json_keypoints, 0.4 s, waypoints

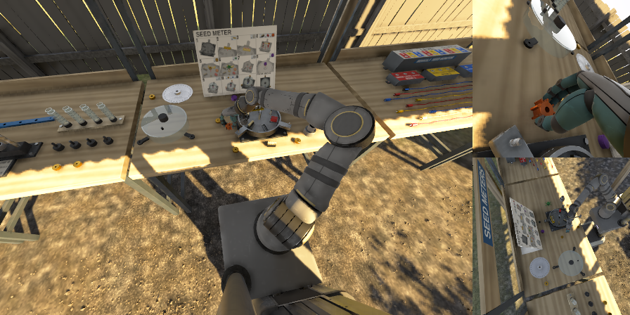R 522 91 44, 2 3 -100, 58 81 3, 25, tips 13 20 104, 20 57 105, 6 58 105. Base. Head -10 58. Camera 8 147 586, 52 -9 -85, -17 -98 0
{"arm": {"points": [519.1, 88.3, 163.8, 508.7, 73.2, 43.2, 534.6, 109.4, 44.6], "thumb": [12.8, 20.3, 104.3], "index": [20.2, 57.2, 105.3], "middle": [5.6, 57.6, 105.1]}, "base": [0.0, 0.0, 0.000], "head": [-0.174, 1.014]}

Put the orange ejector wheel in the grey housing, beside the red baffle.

{"arm": {"points": [549.4, -25.8, 228.6, 541.3, -32.6, 108.1, 564.6, -14.3, 109.2], "thumb": [13.9, 33.2, 101.2], "index": [19.1, 50.2, 103.4], "middle": [5.5, 51.4, 103.2]}, "base": [0.1, 0.1, 0.000]}
